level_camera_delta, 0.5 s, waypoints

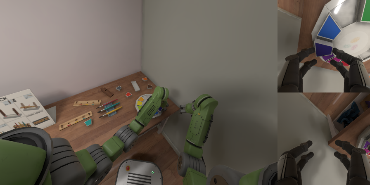R 363 618 352, 11 93 34, -96 0 29, 60, tips 18 -38 146, 18 38 146, -18 37 146, -18 -38 147. L 180 650 427, 20 94 28, -81 0 58, 43, tips 18 29 147, 18 -30 147, -18 -27 146, -18 27 146. Base. Camera 709, 0 75 66, 100 0 0

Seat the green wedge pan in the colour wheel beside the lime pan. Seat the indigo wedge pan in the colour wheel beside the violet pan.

R499500500500500500501t500500500i500501500m500500500r500500500 L498500501500500500485t500498500i500504499m500500500r500500500
